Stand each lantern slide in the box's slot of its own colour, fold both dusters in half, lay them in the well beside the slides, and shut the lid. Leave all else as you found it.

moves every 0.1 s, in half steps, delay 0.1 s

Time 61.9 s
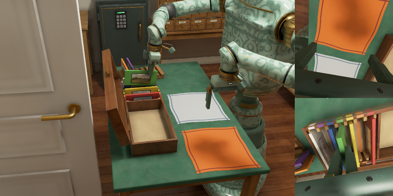C534 R502672564487599499517501401008e524615635 L573662483500600500401500483110e633609442

hold
hold
R500504500
R500510500499500499500
R501516499
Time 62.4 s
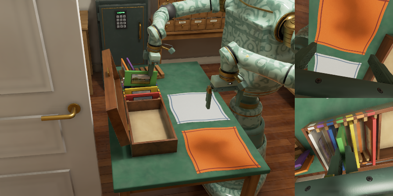C534 R503673564487599498517501402008e525616636 L573662483500600500401500483110e633609442

R503518500
R507514501
R509508502
R503508503500500497500
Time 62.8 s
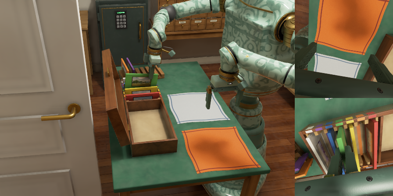C534 R503676564487599498517500402008e525618636 L573662483500600500401500483110e633609442

R499510501501500493500
R496516499501500490500
R494526497501500490500
R493538499502500491500
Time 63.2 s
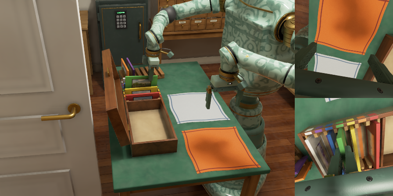C534 R502680564494600499517500401008e525620634 L573662483500600500401500483110e633609442

R493546499501500493500
R494546500
R496538499
R497522500
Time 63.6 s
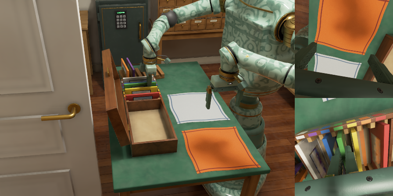C534 R502690564498600500517500402008e527625631 L573662483500600500401500483110e633609442

hold
hold
hold
R497502500500500500511
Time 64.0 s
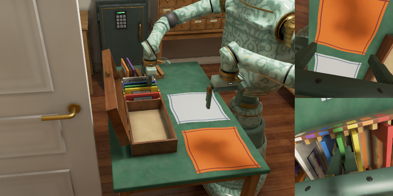C534 R502691564497600500517500401008e527625631 L573662483500600500401500483110e633609442

hold
hold
R501494501
R501482501
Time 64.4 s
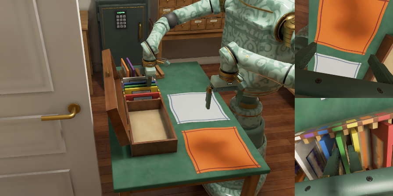C534 R501691564498600500517500402019e527626631 L573662483500600500401500483110e633609442

R499468501
R497442506500496500500
R495424514500488500500
R483432539500472500500
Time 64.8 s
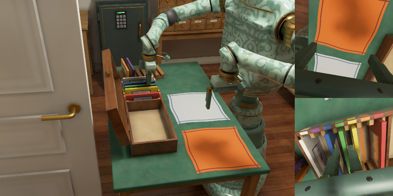C534 R500680565497600499521500402019e525620634 L573662483500600500401500483110e633609442

R472456564500454500500
R466478580500442500500
R463492585500438500500
R463496585500436500500
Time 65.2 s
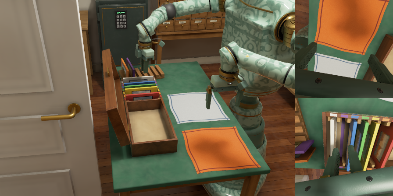C534 R493674580498600498556500417019e526618646 L573662483500600500401500483110e633609442

R463498585501436501503
R463498585501436501500
R463498585500438500500
R463498585500438500500
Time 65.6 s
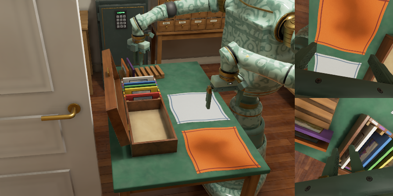C534 R485673599499600497588500452022e530619658 L573662483500600500401500483110e633609442

R463498585501436501500
R462498587501436501500
R463498585500436500500
R464498584500438500500
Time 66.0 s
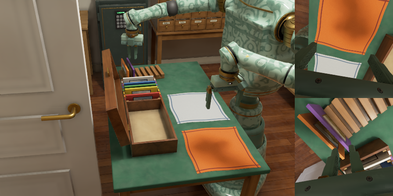C534 R477673617501600497600499497022e533619664 L573662483500600500401500483110e633609442

R467498575500444503500
R476498556500456503500
R486498536501472501500
R494498519501486501500
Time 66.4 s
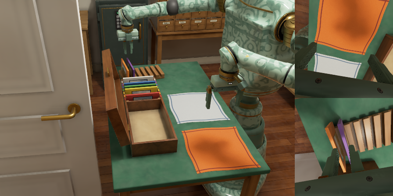C534 R472673629501600497596500529022e534619667 L573662483500600500401500483110e633609442

hold
R500500500500500500500
hold
hold
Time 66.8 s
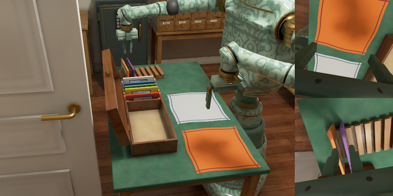C534 R471673630501600497595500530022e534619667 L573662483500600500401500483110e633609442

R503510500
R503522500
R503540500501500499500
R504554501
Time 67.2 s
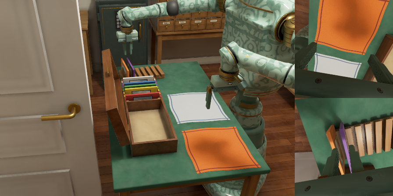C534 R471678630502600497595499530022e534621666 L573662483500600500401500483110e633609442

R503558500
R501550501
R501536501
R501522501
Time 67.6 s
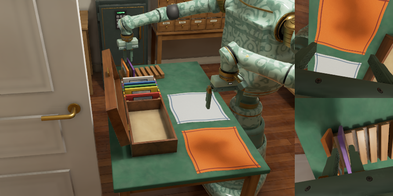C534 R472688630502600497595499530022e535626664 L573662483500600500401500483110e633609442

R500508500
R500502500501500501478
hold
hold
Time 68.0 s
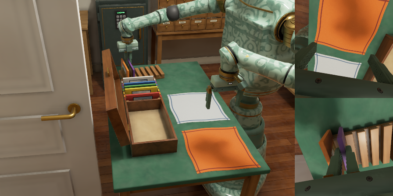C534 R472690630501600498595499531008e535626664 L573662483500600500401500483110e633609442

hold
R501498501
R501484501
R500466500
R500436500
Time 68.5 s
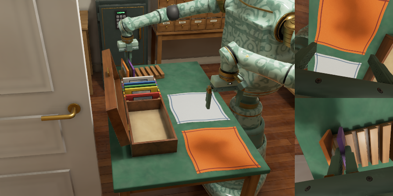C534 R472686630501600498595499531008e535625665 L573662483500600500401500483110e633609442

R501412499
R504400496499504499500
R508404488499510499500
R517432469499528499500
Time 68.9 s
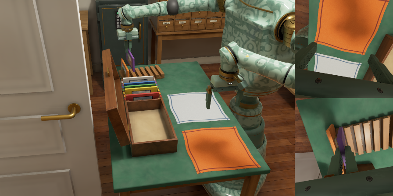C534 R472667629501600498596500527008e533617667 L573662483500600500401500483110e633609442

R526464451497546500500
R534488436496556499500
R536498433496560499500
R536500433494562500500
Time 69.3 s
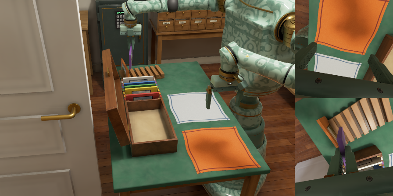C534 R479663617499600496599500489008e533614667 L573662483500600500401500483110e633609442

R536500433494562500500
R536502433494562500500
R536502433496562502500
R536500433496562502500
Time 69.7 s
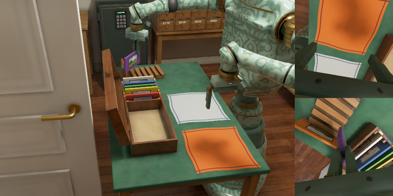C534 R486664603495600494584501446008e531614664 L573662483500600500401500483110e633609442

R536500433496562502500
R536502433497562503500
R535502435497562503500
R535502435497562503500
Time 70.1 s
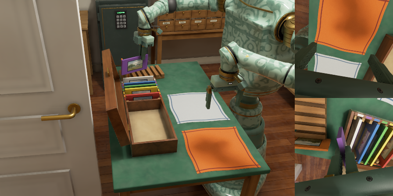C534 R494665589490599495552501414008e528613657 L573662483500600500401500483110e633609442

R534504439497558503500
R529520450497546503500
R520534466497532503500
R511534485499518501500
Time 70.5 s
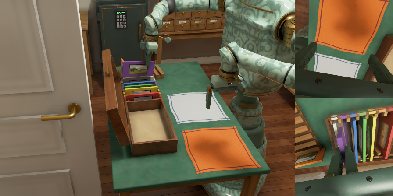C534 R500669578487599498520501402008e526613649 L573662483500600500401500483110e633609442

R503522497
R500512500
hold
hold
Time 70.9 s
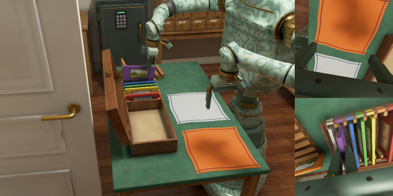C534 R500672577486599498517500401008e526615648 L573662483500600500401500483110e633609442

hold
R501502501501500499500
R501508501
R504514501
R506516503
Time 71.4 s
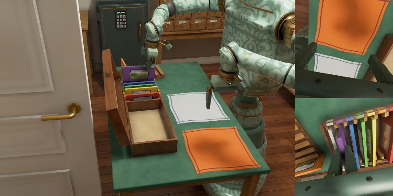C534 R500674577487599499517501402008e526616648 L573662483500600500401500483110e633609442

R506514503
R507510501500500497500
R504508501500500494500
R500508500501500493500
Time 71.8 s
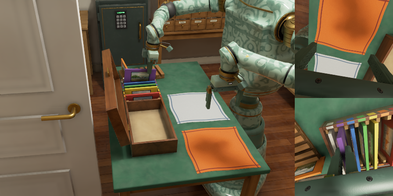C534 R501677578489599499517501401008e526617648 L573662483500600500401500483110e633609442

R497516500502500491500
R496526499501500490500
R494538500501500490500
R493548499501500493500
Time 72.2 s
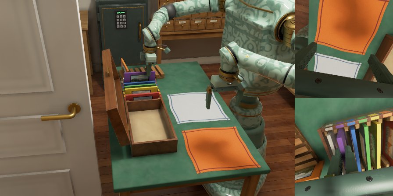C534 R500682578496600500517501402008e527620645 L573662483500600500401500483110e633609442

R493546499
R496538499
R497520500
hold
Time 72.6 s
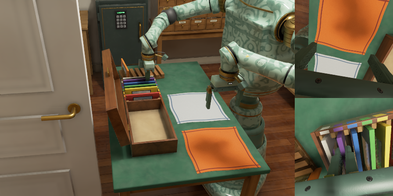C534 R499690577497600500517501402008e528624643 L573662483500600500401500483110e633609442

hold
R496502502500500500511
hold
hold
R501494499
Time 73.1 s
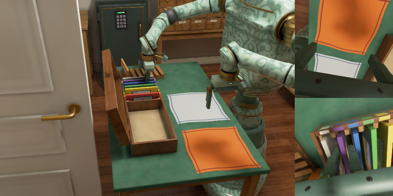C534 R499691577497600500517501402019e528624643 L573662483500600500401500483110e633609442

R503482500
R501468501
R496444507500496500500
R491426513501488499500
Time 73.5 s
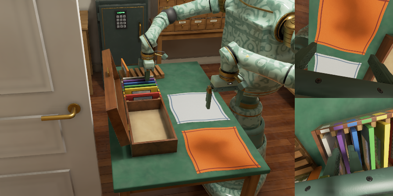C534 R499686577497600500518501402019e527621644 L573662483500600500401500483110e633609442

R480432531500470500500
R468456550500454500500
R459480560500442500500
R455494564500438500500
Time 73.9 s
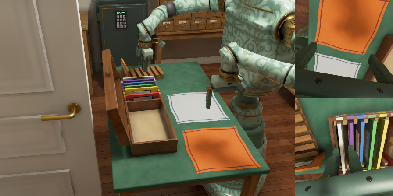C534 R493674585497600499542501409019e527616651 L573662483500600500401500483110e633609442

R456498566500438500500
R456498566500438500503
R456498566500436500500
R455498564500436500500
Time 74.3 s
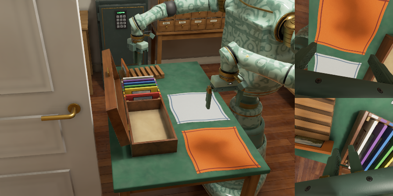C534 R484674599499600498578500437022e529617657 L573662483500600500401500483110e633609442

R456498566499436501500
R456498566500436503500
R456498566500438503500
R458498564500438500500
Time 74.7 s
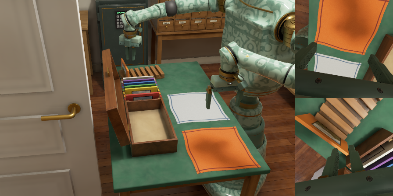C534 R474673613500600497598500479022e530618660 L573662483500600500401500483110e633609442

R458498561500438500500
R462498557501444501500
R471496544500456503500
R481496526500472503500
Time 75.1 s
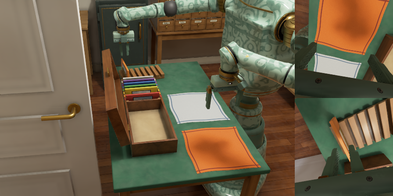C534 R465673625502600497598499521022e530618658 L573662483500600500401500483110e633609442

R491498513501486501500
hold
hold
hold
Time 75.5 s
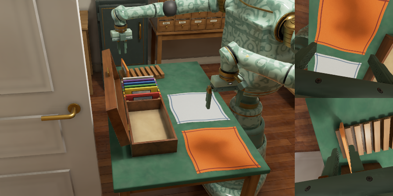C534 R464673628502600497595499530022e529618657 L573662483500600500401500483110e633609442

R503510500
R503524500
R501542499
R501554499
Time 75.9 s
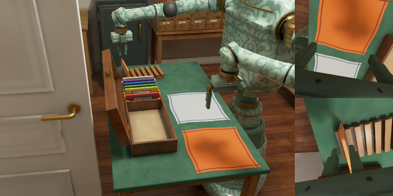C534 R464678628501600497595499530022e530620657 L573662483500600500401500483110e633609442

R501556499
R500550500
R503536500
R501522499
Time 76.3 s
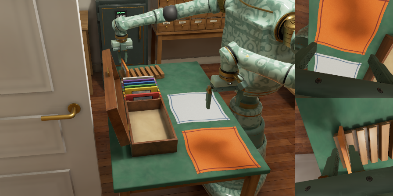C534 R464688627502600497595499530022e530624654 L573662483500600500401500483110e633609442

R500510500
R501502501500500500478
R501498501
hold
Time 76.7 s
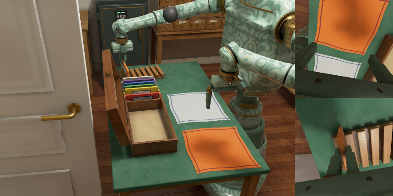C534 R464690628502600497595499530008e530625654 L573662483500600500401500483110e633609442

R500498500
R500496500
R500484500
R500466500
R501436501
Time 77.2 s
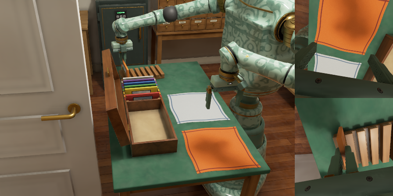C534 R464687628501600498595499530008e530624655 L573662483500600500401500483110e633609442

R503412500
R504400496500502500500
R511404485499508499500
R533430457497528500500
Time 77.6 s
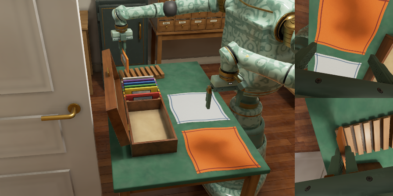C534 R465667626501600497596500528008e529616659 L573662483500600500401500483110e633609442

R555464428496548499500
R568488410496558499500
R572498403494562497500
R569502400494562497500
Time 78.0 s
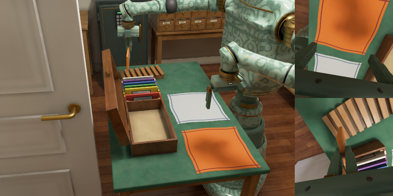C534 R477663609498600495599501489008e530615662 L573662483500600500401500483110e633609442

R563502401496562499500
R559502399494564500500
R556502400494564500500
R552502401496562502500
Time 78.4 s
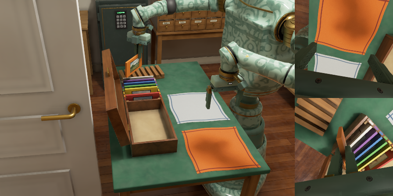C534 R490664588495600493584500445008e528614655 L573662483500600500401500483110e633609442

R546500402496562502500
R542500400496562502500
R539500400497562503500
R535502402497562503500
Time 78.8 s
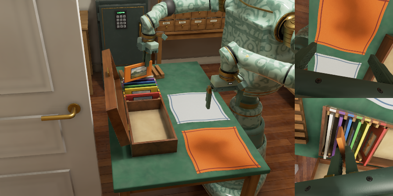C534 R499664567490599495551501414008e524612639 L573662483500600500401500483110e633609442

R531504406497558503500
R523518427497546503500
R516532453497532503500
R509534478499516501500
